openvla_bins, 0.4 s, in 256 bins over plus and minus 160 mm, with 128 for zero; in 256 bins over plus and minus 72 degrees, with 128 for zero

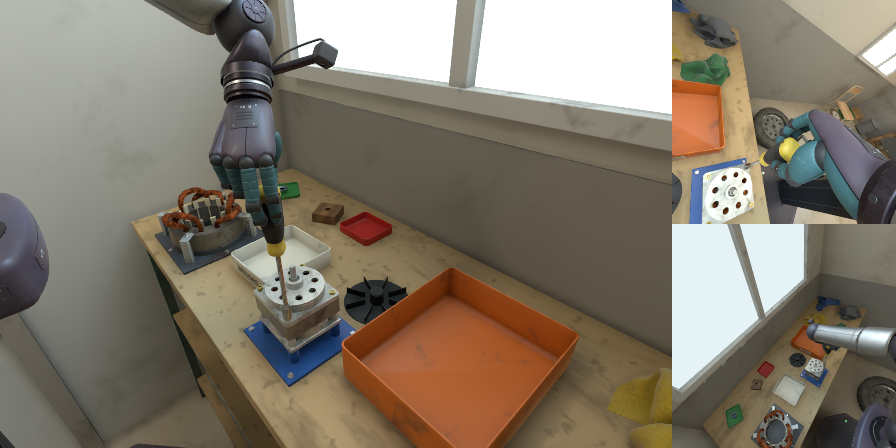R -86 -20 497, 8 85 52, 1 52 -85, 25, tips 15 26 124, 25 66 125, 6 67 125, -10 43 56, -22 42 51. Base. Camera 1360, -5 -86 -51

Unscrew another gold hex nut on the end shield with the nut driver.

128 129 129 126 104 114 28 128 128 128 128 128 128 128 128 128 128 128 128 128 128 128 128 128 128
